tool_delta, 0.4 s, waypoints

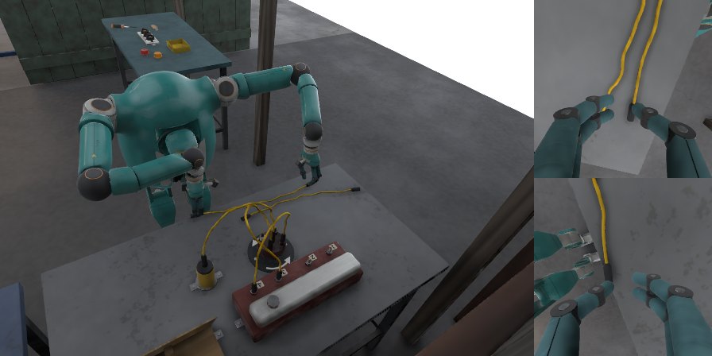R -209 929 832, -3 100 -5, 30 -4 -95, 24, tips 0 -21 145, 12 20 147, -12 20 147. L 232 929 1028, 6 100 -4, -64 7 76, 24, tips 0 21 145, 12 -20 147, -12 -20 146. Base. Camera 1006, 4 67 74, 100 -6 0

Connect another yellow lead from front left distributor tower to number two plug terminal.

R511469532500486500501t500500500i500500500m500501500 L472517534501483509499t500500500i500500500m500500500 B500500500
